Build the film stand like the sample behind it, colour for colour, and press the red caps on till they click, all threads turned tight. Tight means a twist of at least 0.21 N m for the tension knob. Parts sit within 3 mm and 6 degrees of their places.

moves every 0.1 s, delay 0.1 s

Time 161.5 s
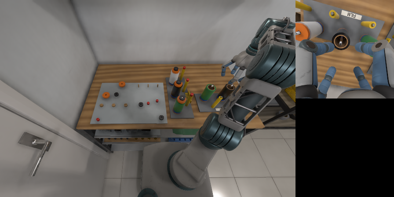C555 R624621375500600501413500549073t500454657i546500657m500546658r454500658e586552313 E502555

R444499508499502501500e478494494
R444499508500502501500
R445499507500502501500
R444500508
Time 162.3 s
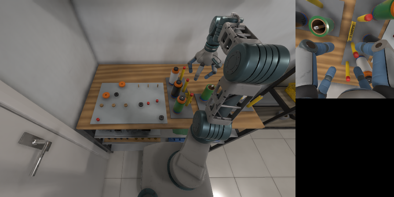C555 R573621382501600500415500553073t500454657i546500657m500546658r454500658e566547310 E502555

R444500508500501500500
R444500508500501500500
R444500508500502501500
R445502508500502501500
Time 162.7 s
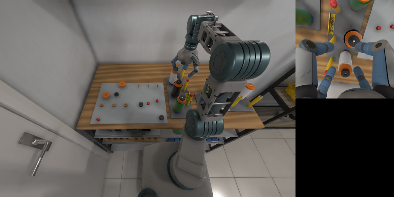C555 R553621385501600500416500555073t500454657i546500657m500546658r454500658e557547313 E502555

R445505508
R445510508500501500500
R446515508500502500500
R447518507
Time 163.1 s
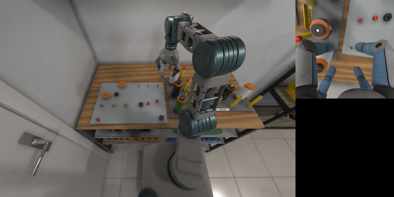C555 R526624388500600500418501557073t500454657i546500657m500546658r454500658e547548319 E502555

R448518507501501501500
R448518507501501501500
R448519508500502501500
R447519508500502500500
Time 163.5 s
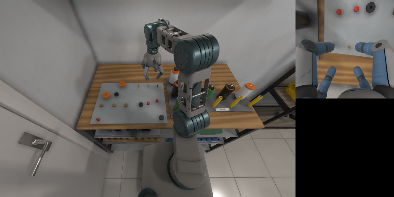C555 R507630391500600500419500559073t500454657i546500657m500546658r454500658e535551326 E502555

R447519508
R448519507501501500500
R448519507501502501500
R448519507
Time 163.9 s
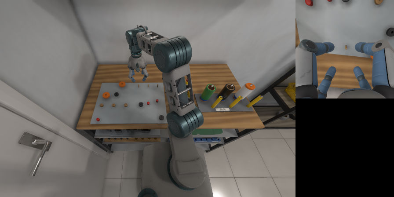C555 R484639394501600500421501561073t500454657i546500657m500546658r454500658e520557334 E502555

R448519507500501501500
R452518507500501500500
R457516507501501500500
R466512505501501501500
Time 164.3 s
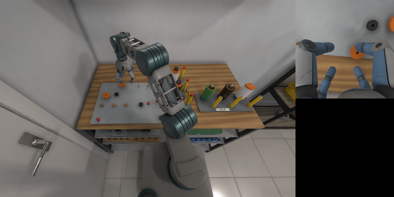C555 R463647396500600499422501562073t500454657i546500657m500546658r454500658e504567340 E502555

R476508503
R488504502
hold
hold
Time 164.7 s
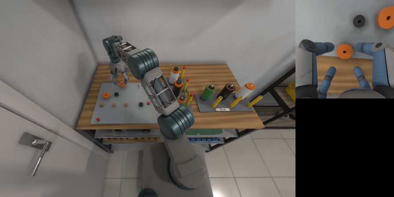C555 R452651397500600500422500563073t500454657i546500657m500546658r454500658e496573342 E502555

hold
hold
R500511501t500505500i495500500m500494500r505500500
R500521501
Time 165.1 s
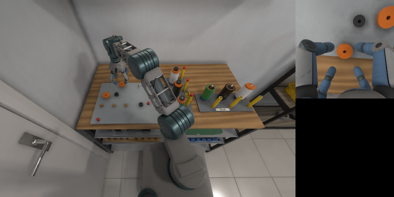C555 R452651398500600500422500563073t500454657i546500657m500546658r454500658e496573342 E502555

R500524500i495500500m500494500r505500500
R500520499t500505500i495500500m500494500r505500500
R500514500t500505500i495500500m500494500r505500500
R500509500i495500500m500494500r505500500
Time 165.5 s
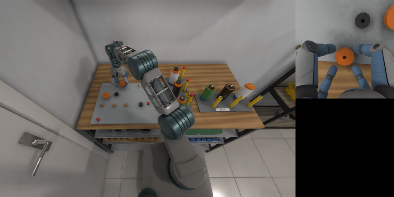C555 R451660398500600500422500563059t500460657i540500657m500539658r460500658e495576344 E502555

R500505500t500505500i495500500m500494500r505500500
Rt500504500i495500500m500494500r505500500
Rt500504500i495500500m500494500r505500500
R500500500t500499500i495500500m500499500r505500500
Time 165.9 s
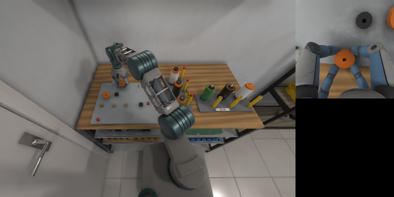C555 R451662398500600500422500563049t500465657i535500657m500533658r465500658e495576344 E502555

Rt500499500i501500500r502500500
Rt500505499i493500498m500491497r507500498
Rt500510497i486500495m500484494r514500495
R500497500t500514495i480500492m500479491r519500492
R501490500t500512495
R506479499500501500500
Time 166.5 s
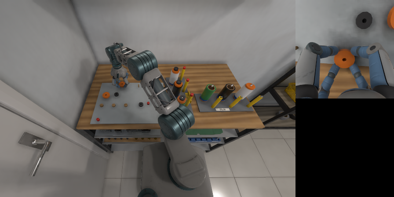C555 R451662398500600500422500563045t500467657i532500657m500531658r469500658e495576344 E502555

R514470498m500481492
R526467496500502500500
R539471493500503500500
R549475492500503499500
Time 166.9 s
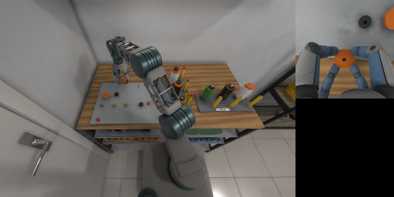C555 R457651397499600500423499564044t500467657i532500657m500530657r469500657e501570341 E502555

R552478491499503499500
R552480491499503500500
R552481491499503500500
R553481491499503500500
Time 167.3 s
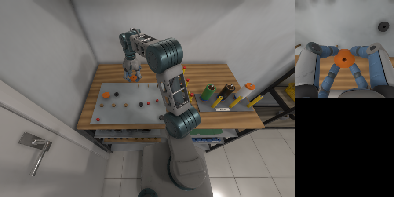C555 R478641394500600500426499568044t500467657i532500657m500530657r469500657e516558334 E502555

R552481491499503499500e537487483
R552480492500504499500
R553480492500504500500
R552480491499503500500
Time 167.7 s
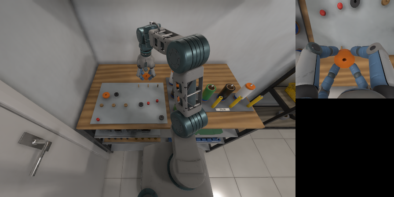C555 R500633390500600501430499571044t500467657i532500657m500530657r469500657e532552327 E502555

R552481491499503499500
R552481492500503499500
R552481491500503500500
R553482491499504500500
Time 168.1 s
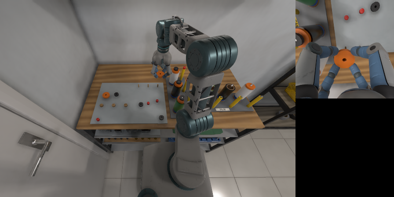C555 R520626387500600500433500574044t500467657i532500657m500530657r469500657e544548318 E502555

R553484491499504500500
R553488492499503499500
R555493491500503499500
R555497491500504500500
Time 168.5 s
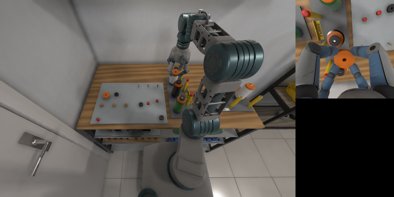C555 R545618383500600500437500577044t500467657i532500657m500530657r469500657e554547312 E502555

R555499491500504500500
R555500491500504499500
R555500491500503499500
R555500491500503500500
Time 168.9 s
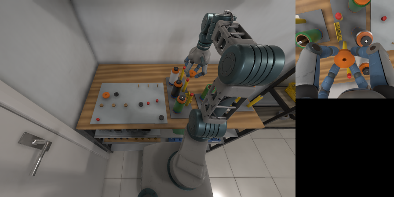C555 R568617379500600500441499581044t500467657i532500657m500530657r469500657e562546308 E502555

R556500491500503500500
R556500491500504499500
R555500491500504499500
R555500491500504500500
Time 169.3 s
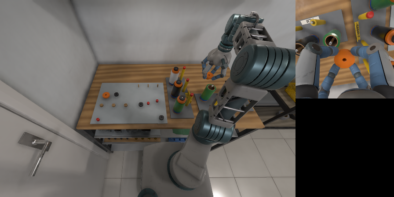C555 R592617376500600500445499583044t500467657i532500657m500530657r469500657e570547307 E502555

R555500490500504500500
R553502491500503499500
R548505492500503499500
R539508494
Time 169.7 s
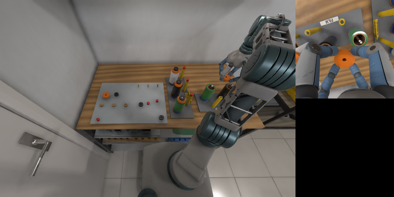C555 R612618373499600500449500586044t500467657i532500657m500530657r469500657e580549309 E502555

R529510495500502500500
R517508497
R507504499
hold
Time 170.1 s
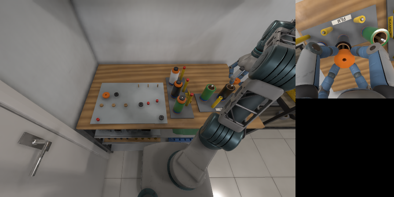C555 R627621370499600500452500588044t500467657i532500657m500530657r469500657e587551311 E502555

R499500500500500499500
hold
hold
R500502500
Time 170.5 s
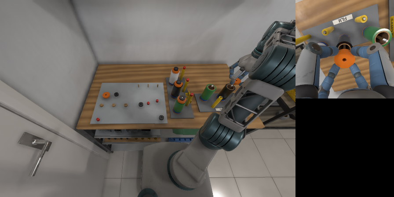C555 R628622370500600500452500588044t500467657i532500657m500530657r469500657e587551311 E502555

R501505500
R501509500
R500513500
R499519500
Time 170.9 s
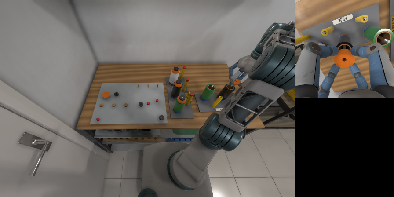C555 R629624370500600500452500588044t500467657i532500657m500530657r469500657e587551312 E502555

R500523500
R500519500
R500512500
R500505500
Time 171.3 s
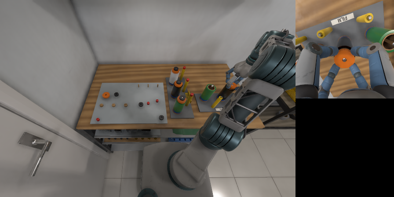C555 R629632370500600500452500588044t500467657i532500657m500530657r469500657e588552312 E502555

hold
hold
hold
R500500500500501500500t500506499i490500497m500490497r509500497
R500500500500502500500t500501500i499500500m500501500r499500500
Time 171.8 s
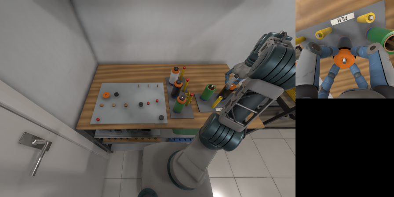C555 R629634370500600500452500588044t500467657i532500657m500530657r469500657e588552313 E502555

R500499500500502500500t500498500i502500500m500502500r498500500
R499497500t500496500i504500500m500504500r496500500
R497490500500499500500t500489500i511500500m500513500r488500500
R492483500500498500500t500487500i513500500m500514500r487500500
